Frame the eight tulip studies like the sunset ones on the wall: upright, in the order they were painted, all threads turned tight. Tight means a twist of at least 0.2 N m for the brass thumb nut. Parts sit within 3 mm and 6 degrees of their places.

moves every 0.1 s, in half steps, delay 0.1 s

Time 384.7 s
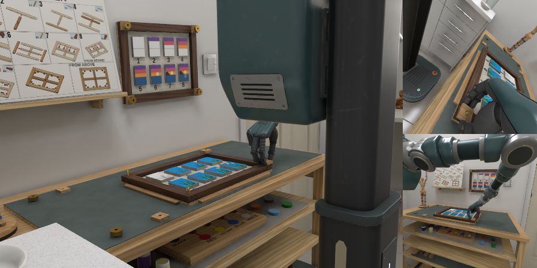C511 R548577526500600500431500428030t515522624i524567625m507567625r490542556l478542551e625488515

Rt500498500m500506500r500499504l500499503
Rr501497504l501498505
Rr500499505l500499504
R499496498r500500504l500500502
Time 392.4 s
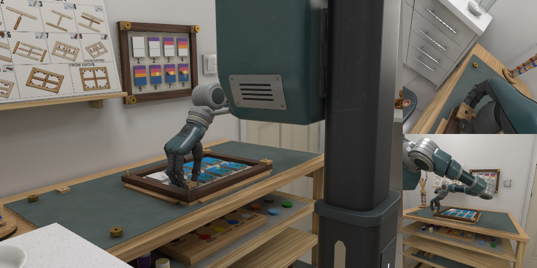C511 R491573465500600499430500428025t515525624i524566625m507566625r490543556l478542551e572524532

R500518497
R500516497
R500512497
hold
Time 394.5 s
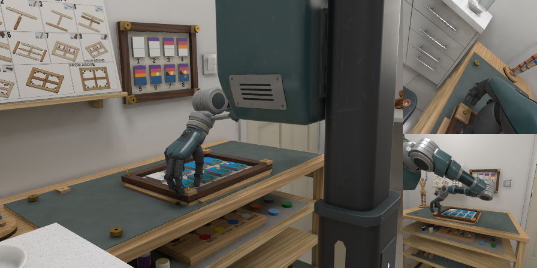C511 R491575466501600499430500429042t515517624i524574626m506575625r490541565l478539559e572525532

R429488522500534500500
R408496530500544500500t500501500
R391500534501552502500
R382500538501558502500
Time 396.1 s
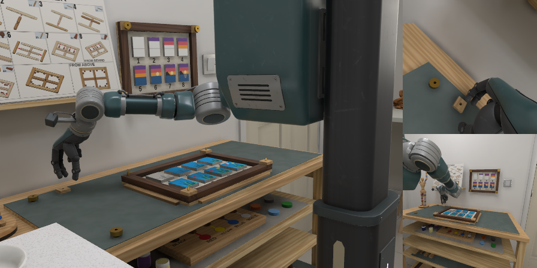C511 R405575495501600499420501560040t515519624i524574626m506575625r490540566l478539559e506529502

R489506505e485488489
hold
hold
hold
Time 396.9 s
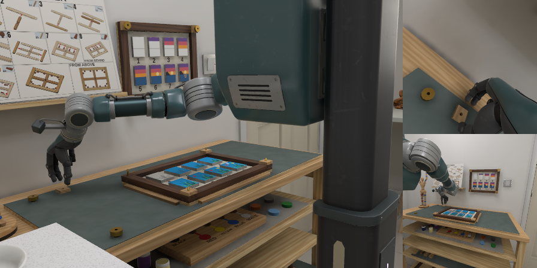C511 R401578497500600500425500566040t515519624i524574626m506575625r490540566l478539559e502525499

R502524499e499500496
R500520497e498498497
R502516499e497494500
R502508499e497492500
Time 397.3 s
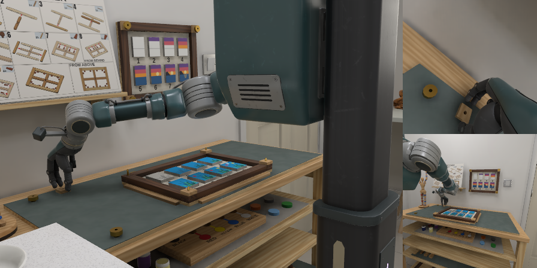C511 R401583497500600500425500566040t515519624i524574626m506575625r490540566l478539559e501525499

R502502499
hold
hold
Rt500502500i500496500m500497500
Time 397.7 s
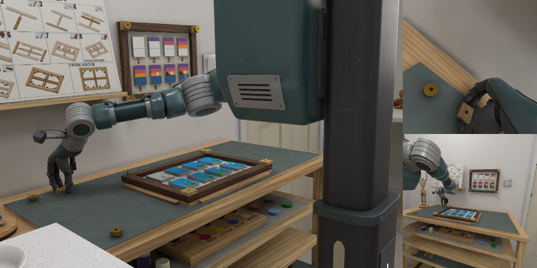C511 R401584497500600500425500566040t515519624i524575626m506575625r490540566l478539559e501524499

Rt500505500i500494500m500495500
Ri500494500m500495500
Rt500504500i500494500m500495500
Rt500504500i500494500m500495500
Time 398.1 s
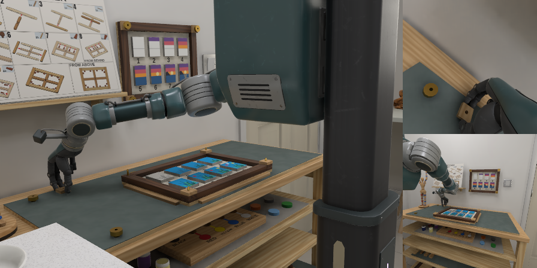C511 R401584497500600500425500566031t515523624i524569626m506569625r490540566l478539559e501524499

Rt500504500i500493500m500495500
Rt500501500i500497500m500499500
Rt500505499i499497499m500498499r500500499
Rt501510498i499495498m500497498r500500497l501500498
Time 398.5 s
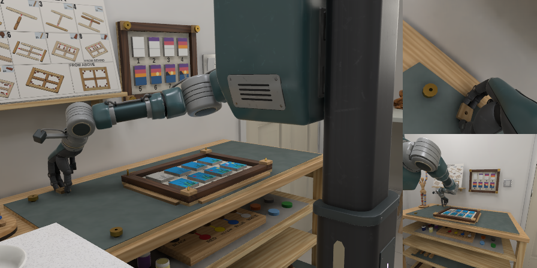C511 R401584497500600500425500566028t515524625i524566626m506567626r490540566l478539559e501524499

Rt501513497i499493498m500495498
R503500498r500500497l501501497
R513492501t501513497i499493498m500494498r500500497e506492515
R526484506r500500497l500500498e519490533
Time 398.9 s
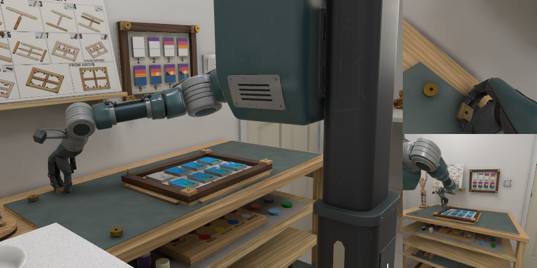C511 R401584497500600500425500566025t515525624i524566626m506566625r490540563l479540556e501524499

R549470514r500500497l500500498e539492553
R572460517e555494566
R588446523500502500500r500501497l500501498e571490574
R598444526e578486574
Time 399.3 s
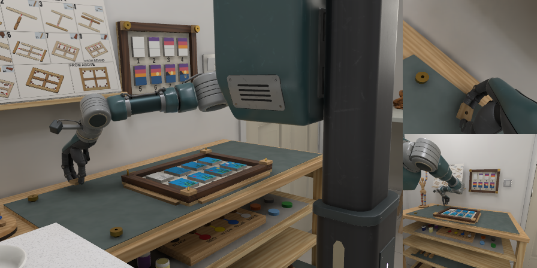C511 R413578500500600501425499566025t515525624i524565626m506566625r490540559l479540554e509522509

R603454526499502498500r500501498l500501498e584488568
R602470525499502498500e584492558
R592484522499502498500r500501499l500501498e577496545
R578496520
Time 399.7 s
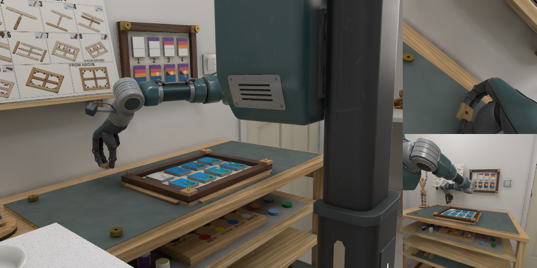C511 R434569506499600500426499567025t515525624i524565626m506566625r490541557l478542552e526520524

R557508513
R537516507t502513497r499501499
R518512501
hold
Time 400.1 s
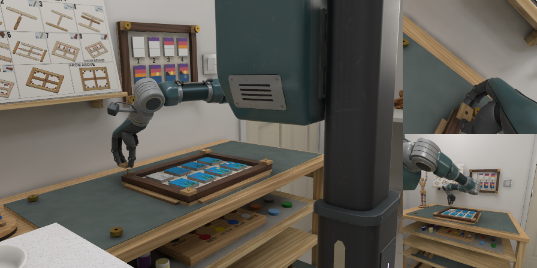C511 R445571509500600500426500567025t515525624i524565626m506566625r490543556l478542551e538521529

R500498497500502500500
hold
hold
R499500498502498499500
R499502498
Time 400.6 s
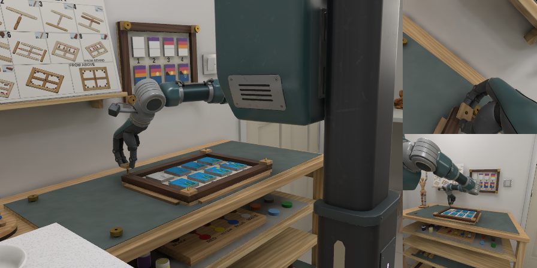C511 R445571509500600500427500568025t515525624i524565626m506566625r490543556l478542551e539521529

R498504497
R500506497
R500508497
R500512497
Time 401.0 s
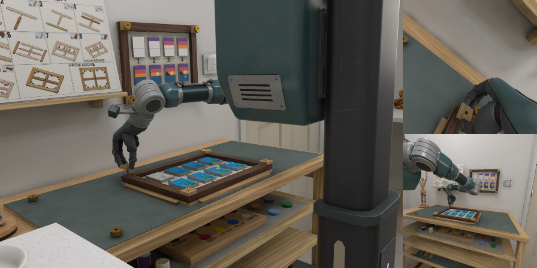C511 R445572509500600500426500567025t515525624i524565626m506566625r490543556l478542551e538521529

R500516497
R500518497
R500518497
R500514497
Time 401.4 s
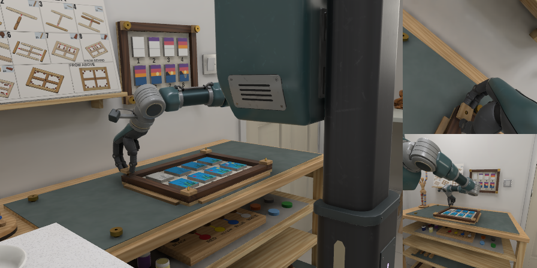C511 R445575509500600500426500568025t515525624i524565626m506566625r490543556l478542551e539523528

R500508497
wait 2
Rt501510498i499495499m500496499
Rt500503500i500498500m500499500
Rt500499500i500501500m500501500
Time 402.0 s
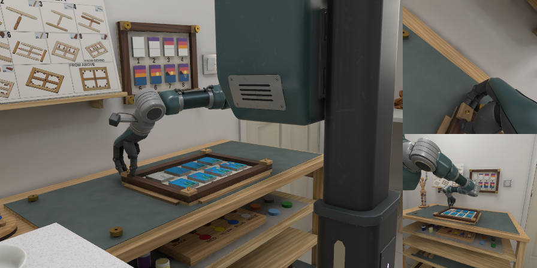C511 R445577509500600500426500568027t515524625i524566626m506566625r490543556l478542551e539524528

Rt500499500i500501500m500501500
Rt500498500i500502500m500502500
Rt500498500i500502500m500502500
Rt500494500i500507500m500506500r500499501l500499501
Rt500493500r500497503l501497503
Rt500493500m500504500r500498506l500499504
Rr500500505l501498504
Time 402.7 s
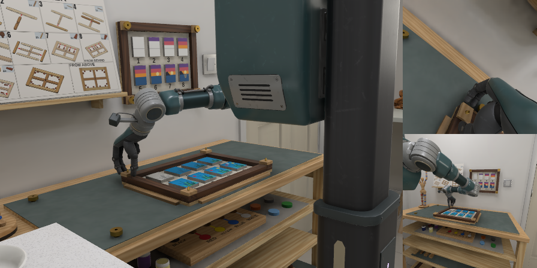C511 R445577509500600500426500568038t515519625i524573626m507573625r490541557l478541552e539524528

R500498497r500500503l501499505
R500492497r500500502
R498482497501498502500r500500502l500500503
R487468492501496502500t500503500r500500502
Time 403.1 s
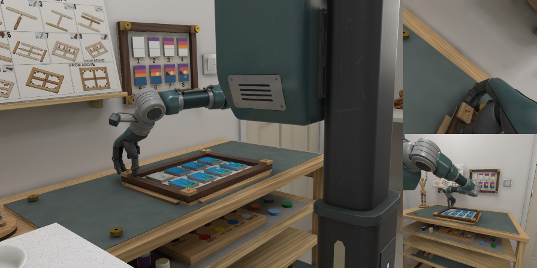C511 R445577509501600500426500568044t515515625i524574626m507574626r490540563l479539558e539524528

R472458486502492499500t500504500i499500499r500500502e473474500
R448460473502486499500r500500502e451474491
R426470460500482500500e435482478
R409484450500478500500e425490465
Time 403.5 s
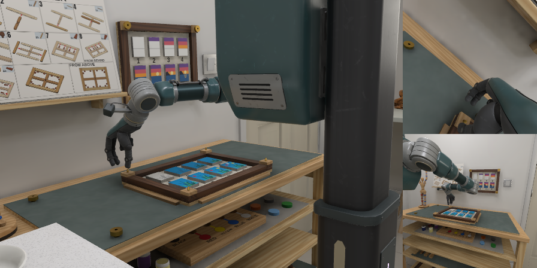C511 R439570506500600501422500563041t515518625i523574625m507574626r490540565l478539559e533519527

R398492445500474500500e418490455
R395498443500472500500e417492447
R395500443501472502500e419492440
R395508443501472502500e418494428
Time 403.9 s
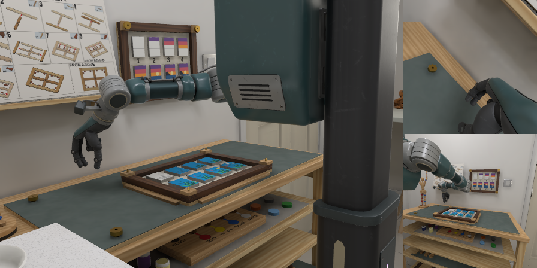C511 R419568496501600500412501548040t515519625i523574625m507574626r490540566l478539559e516517518

R396518445500472500500e421492419
R404530449498474501500e425484416
R417536457500478503500e435488414
R440530469502486503500
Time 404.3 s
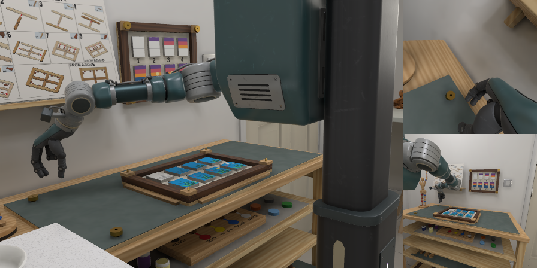C511 R397571485502600500405501530040t515519625i523574625m507574626r490540566l478539559e499515502

R463522480501490502500
R483512490
hold
hold
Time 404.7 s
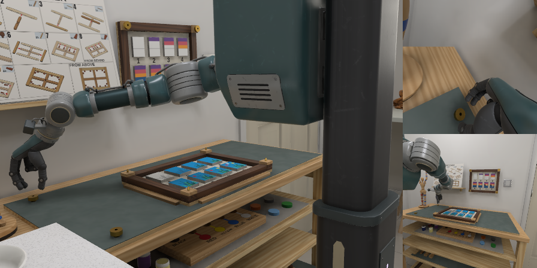C511 R387576480501600501402501522040t515519625i523574625m507574626r490540566l478539559e492514490

hold
hold
hold
hold
R504498499
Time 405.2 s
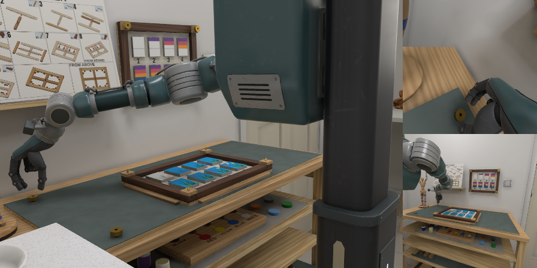C511 R387576480501600501402500522040t515519625i523574625m507574626r490540566l478539559e492515490

hold
hold
hold
R502506499t500503500i500498500m500497500
R503512498i500499500m500498499
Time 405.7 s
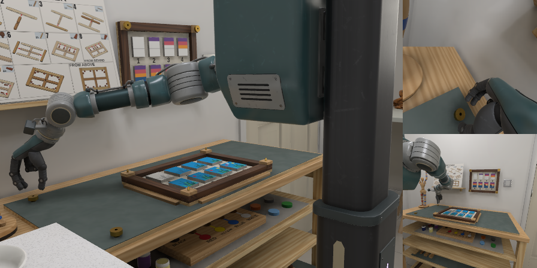C511 R388576480501600501402500522040t515519625i523574625m507574626r490540566l478539559e492515490

R503520498498500501500t500508499i500497500m500496499r500500498l501500499
R503522498t500501500i500501500m500499500r501500500l501500500
R502522499t500504499i500498500m500498500r500500499
R502520499t500498500i500499500m500501500r500500501l500500501
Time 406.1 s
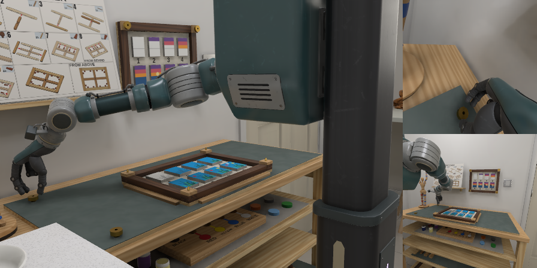C511 R388580480500600500402500522032t515524624i523572625m507571625r490540565l479539559e492517489

R502516499m500501500
R502510499
hold
hold
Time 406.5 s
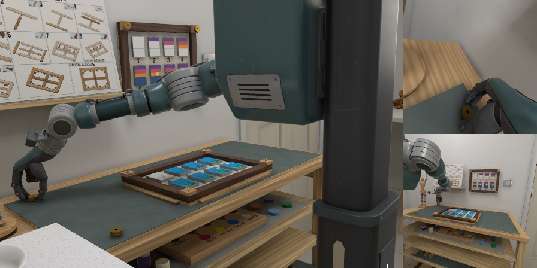C511 R387584480500600500402500522033t515523624i523571625m507571625r490540566l479539560e492518487

R503498498
hold
Rt500502500i500498500m500498500
Rt500504500i500496500m500496500
Rm500496500
Rt500504500i500496500m500496500
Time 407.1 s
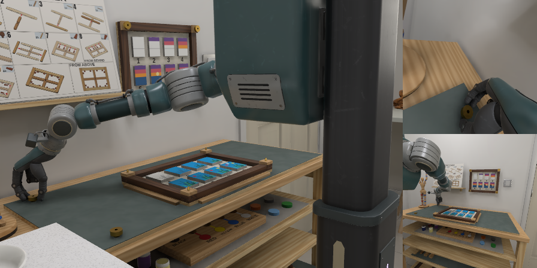C511 R388584480500600500402500522028t515525624i523568625m507568625r490540566l479539560e492518487

Rt500503500i500496500m500496500
Rt500503500i500496500m500496500
Rt500503500i500496500m500496500
Rt499500500i500501500m499500500
Rt500505499i500499500m500499500r500500499l500500499
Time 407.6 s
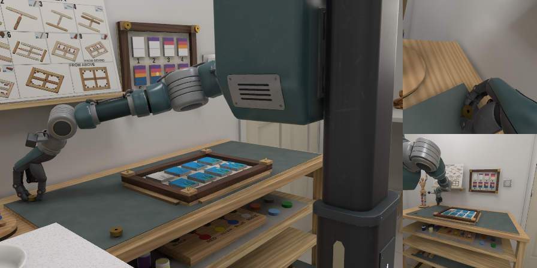C511 R388584480500600500402500522021t515528625i523564625m506564625r490540566l479539560e492518487

Rt501509498i500497499m500497499r500500497l500500497
R504498499t501511497i499495499m500495498l501500497
R513492501501494502500r500500497l501501497
R524484505501484502500t501510497i499494498m500493497r500500497l501501497
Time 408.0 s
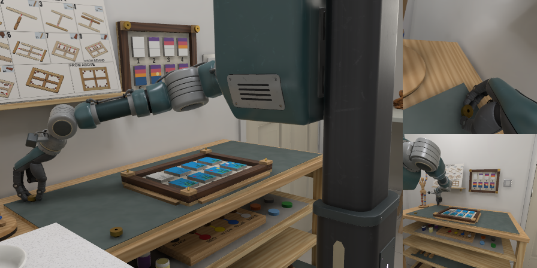C511 R388584480500600500402500522019t515530624i523564625m506564625r490540563l479539557e492518487

R539472513500468500500m500494498r500500497
R556460519500454500500r500500497l500500498e548490584
R571448523500442500500r500500497l500500498
R579444524500436500500
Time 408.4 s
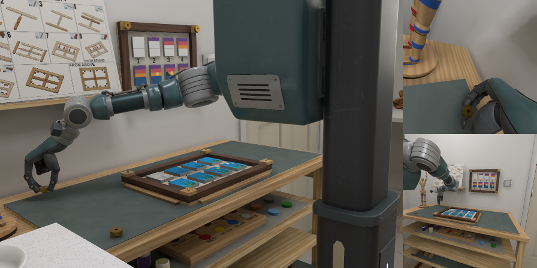C511 R397578483499600501400499496018t516530624i523563625m506563625r490540560l479540554e500518500

R582442525499432498500r500501498l500501498
R582444525499430498500
R581454523499430498500
R580470521499432498500t500511498r499501499l500501499
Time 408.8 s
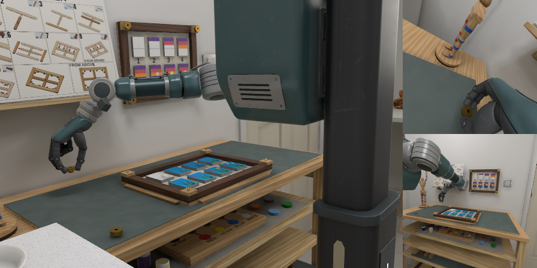C511 R414566489499600501413500450018t516530624i523563625m506563625r490541557l479541552e513515516

R573486519499438498500
R563496519499446498500
R547508513499458498500t500511497r500502499e513502508
R530516508499474498500
